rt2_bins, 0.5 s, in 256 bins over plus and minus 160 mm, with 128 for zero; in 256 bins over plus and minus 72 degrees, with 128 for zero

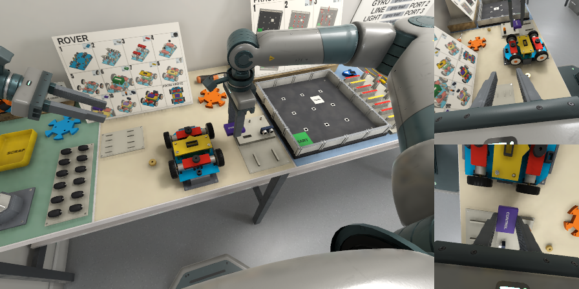R 534 -196 89, 0 0 -100, 100 1 0, 43. L 612 178 188, 0 -78 -62, -100 0 0, 46. Base. Camera 127 -20 585, 57 -17 -80, -27 -96 0

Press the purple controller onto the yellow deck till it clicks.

0 117 215 137 128 128 128 189 128 128 128 128 128 128 164 128 128 128
